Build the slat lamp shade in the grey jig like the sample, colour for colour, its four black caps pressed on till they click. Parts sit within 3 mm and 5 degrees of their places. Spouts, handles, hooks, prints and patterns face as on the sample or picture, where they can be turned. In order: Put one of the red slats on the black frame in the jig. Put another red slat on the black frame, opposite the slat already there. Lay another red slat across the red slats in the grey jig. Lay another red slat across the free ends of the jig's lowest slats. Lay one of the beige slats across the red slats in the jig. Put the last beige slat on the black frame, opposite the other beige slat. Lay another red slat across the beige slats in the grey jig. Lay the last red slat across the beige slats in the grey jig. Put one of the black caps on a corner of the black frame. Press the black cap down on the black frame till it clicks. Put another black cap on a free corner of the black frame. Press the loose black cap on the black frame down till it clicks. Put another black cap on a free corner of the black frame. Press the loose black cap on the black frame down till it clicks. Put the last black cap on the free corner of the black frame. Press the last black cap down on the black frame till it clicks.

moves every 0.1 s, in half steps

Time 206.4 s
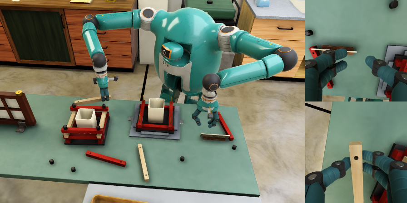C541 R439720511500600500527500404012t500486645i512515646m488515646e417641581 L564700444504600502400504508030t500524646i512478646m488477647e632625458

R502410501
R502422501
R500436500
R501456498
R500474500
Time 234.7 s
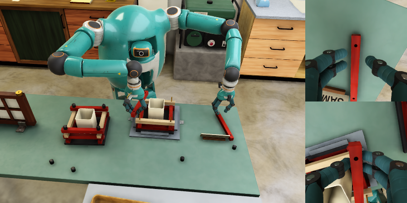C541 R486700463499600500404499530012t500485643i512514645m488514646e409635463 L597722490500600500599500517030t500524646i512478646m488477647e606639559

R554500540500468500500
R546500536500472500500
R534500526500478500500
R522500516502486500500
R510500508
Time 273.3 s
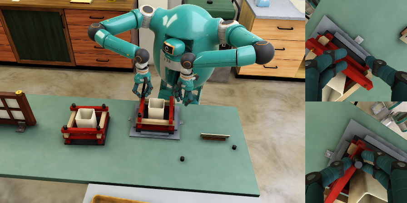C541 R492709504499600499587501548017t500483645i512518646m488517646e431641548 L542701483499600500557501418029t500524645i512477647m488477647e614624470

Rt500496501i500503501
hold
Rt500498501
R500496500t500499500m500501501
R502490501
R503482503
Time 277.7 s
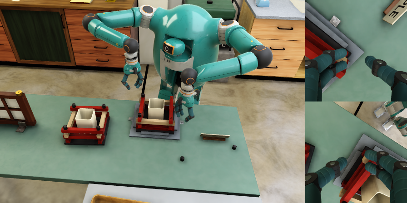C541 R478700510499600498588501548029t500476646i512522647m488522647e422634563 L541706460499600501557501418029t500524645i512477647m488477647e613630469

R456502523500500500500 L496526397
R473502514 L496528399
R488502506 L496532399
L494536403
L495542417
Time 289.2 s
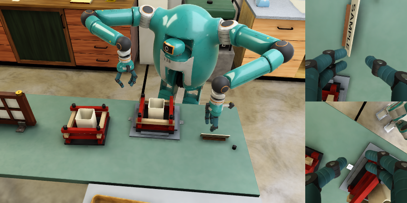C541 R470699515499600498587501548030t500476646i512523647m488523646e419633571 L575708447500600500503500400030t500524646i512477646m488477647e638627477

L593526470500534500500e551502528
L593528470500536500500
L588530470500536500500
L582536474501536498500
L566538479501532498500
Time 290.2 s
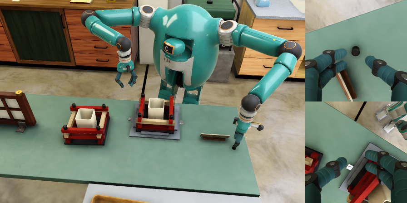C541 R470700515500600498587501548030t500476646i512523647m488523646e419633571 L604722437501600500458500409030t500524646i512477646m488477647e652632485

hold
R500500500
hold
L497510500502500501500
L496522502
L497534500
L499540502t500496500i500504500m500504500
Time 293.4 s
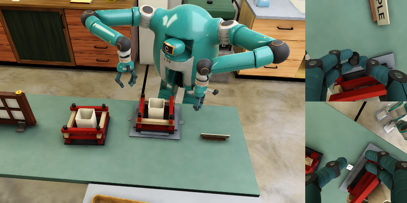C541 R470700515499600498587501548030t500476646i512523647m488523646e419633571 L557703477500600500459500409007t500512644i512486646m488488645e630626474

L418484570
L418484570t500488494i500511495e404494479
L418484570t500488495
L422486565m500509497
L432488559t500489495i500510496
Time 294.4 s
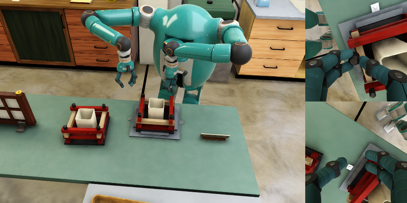C541 R470700515499600498587501548030t500476646i512523647m488523646e419633570 L526697504500600501459500409008t500512644i512487646m488488646e592625469

hold
hold
L507506495503500500500
L513514490504500498500
L514524488505500497500
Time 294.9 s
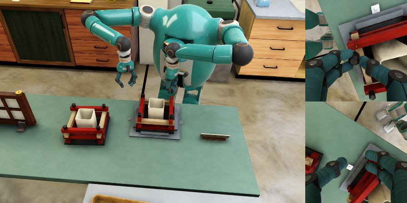C541 R470700515500600498587501548030t500476646i512523647m488523646e419633571 L528699502500600502459502409008t500512644i512487646m488488646e594626469

L510530490505500497500
L505526494
L501518498
L500514500
L500514500
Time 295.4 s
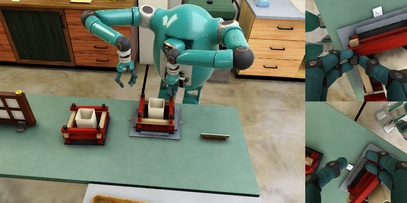C541 R470700515500600498587501548030t500476646i512523647m488523646e419633571 L529705501502600505459505409008t500512644i512487646m488488646e595631468

L500512500
L500510500
hold
hold
hold
Lt500495498i500505498m500504498
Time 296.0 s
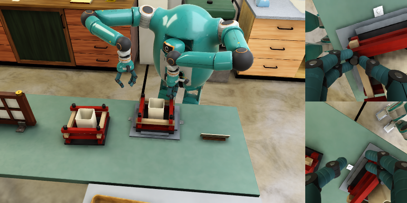C541 R470700515500600498587501548030t500476646i512523647m488523646e419633571 L529707501502600505459505409008t500512644i512487646m488488646e595632468

Lt500499500i500501500m500501500
Lt500501500i500499500m500499500
Lt500502500i500497500m500497500
Lt500503500i500496500m500496500
Lt500506500i500495500m500494500
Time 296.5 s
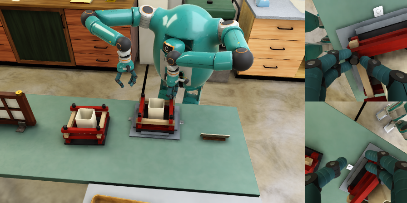C541 R470700515500600498587501548030t500476646i512523647m488523646e419633571 L529707501502600505459505409012t500514645i512484646m488486646e595632468

Lt500506500i500495500m500494500
Li500498500
hold
Lt500501501
L502496501t500501501i500500501
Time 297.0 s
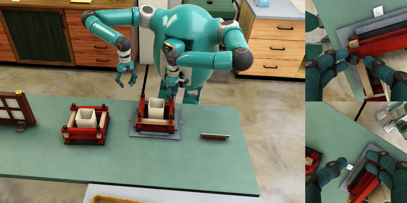C541 R470700515500600498587501548030t500476646i512523647m488523646e419633571 L529707501502600505459505409024t500521645i512480646m488479646e595632468

L505490504496500502500
L503482503493500502500
L502476501493500502500
L501480498
hold
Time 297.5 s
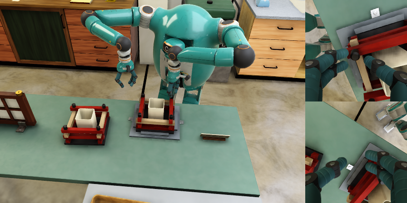C541 R470700515500600498587501548030t500476646i512523647m488523646e419633571 L530702501500600500459500409025t500522646i512480647m488479646e595628468

hold
L500500500
Lt500494500i500506500m500504501
hold
Lt500494500i500506500m500505501
Lt500494500i500506500m500506500
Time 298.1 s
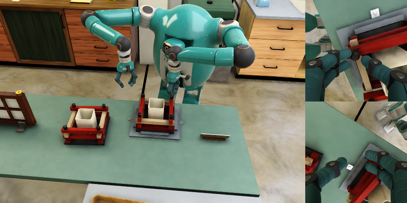C541 R470700515500600498587501548030t500476646i512523647m488523646e419633571 L530702501500600500459500409015t500516646i512485647m488483647e595628468

Lt500494500i500506500m500506500
Lt500494500i500506500m500507500
Lt500494500i500506500m500506500
Lt500495499i500506499m500507499
L500502500i500504498m500504498e499494502
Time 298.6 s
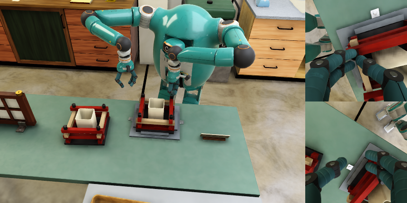C541 R470700515500600498587501548030t500476646i512523647m488523646e419633571 L530702501500600500459500409000t500507646i512493647m488492647e595628468

L500506500t500488494i500510495m500510495
L500508500t500479488i500517492m500517492
L500510500t500478486i500518491m500518491
L498508499t500485492i500512495m500511495
L500506500t500493496i500506497m500505498
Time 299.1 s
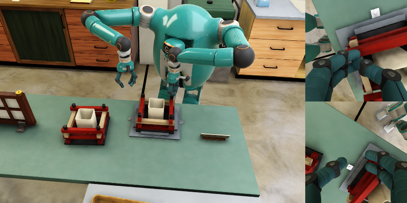C541 R470700515500600498587501548030t500476646i512523647m488523646e419633571 L530703501500600500459500409000t500502643i512498645m488498644e595628469

L502510501t500484491i500513493m500512494
L502512501t500477485i500519489m500518490
L502514501t500477484
L500518503
L502520504
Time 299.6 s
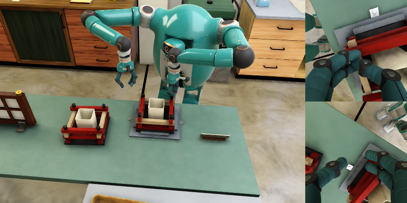C541 R470700515500600498587501548030t500476646i512523647m488523646e419633571 L529704501499600500459499409000t500499641i512500644m488499644e595629469

L503522505t500480487
L504524508
hold
hold
R500486500t500492500i500508500m500508500 L502504504t500486492i500512493m500511494
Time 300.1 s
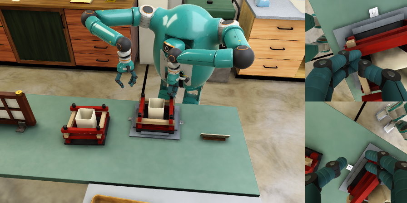C541 R470700515500600499587501548031t500476646i512523647m488523646e419633570 L529705500499600500459499409000t500498640i512500644m488500644e595629469

R500472500t500485500i500515500m500515500 L502484501500500500500t500507501i500493500m500492500
R500452500 L505464497t500526505i500470503m500470503
R500440500 L512450492t500539505i500464503m500464503
R500448500 L533456485t500534504i500470502m500472502
R500468500 L551462474m500485500
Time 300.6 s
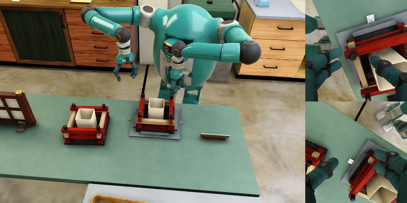C541 R469687515499600498588501548059t500461646i512537647m488537646e419628572 L534695498499600499459499409052t500535646i512466647m488466647e601624469

R500486500i500501500 L565466467
R500496500 L570468467
L564474472i500499500e580478518
L549478478
L534484483
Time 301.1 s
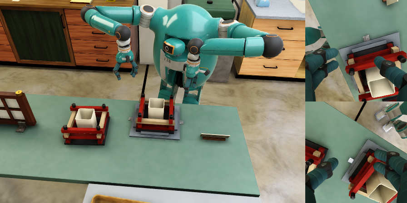C541 R470686515499600498588501548059t500461646i512538647m488538646e419627572 L550687491499600499459499409059t500539645i512463647m488463646e622618473

L522492489
hold
hold
hold
hold
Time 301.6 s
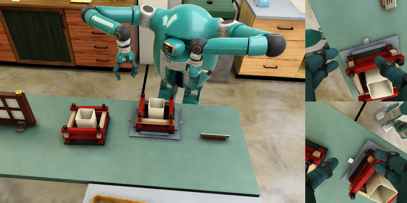C541 R469686515499600498588501548059t500461646i512538647m488538646e419627572 L552686489499600499459499409059t500539645i512463647m488462646e625618474

hold
hold
hold
hold
hold
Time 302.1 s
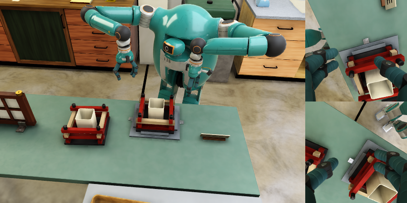C541 R469686515499600498588501548059t500461646i512538647m488538646e419627572 L552686489499600499459499409059t500539645i512463647m488462646e625618474

hold
hold
hold
hold
hold
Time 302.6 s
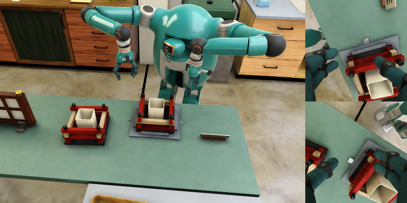C541 R469686515499600498588501548059t500461646i512538647m488538646e419627572 L552686489499600499459499409059t500539645i512463647m488462646e625618474

done
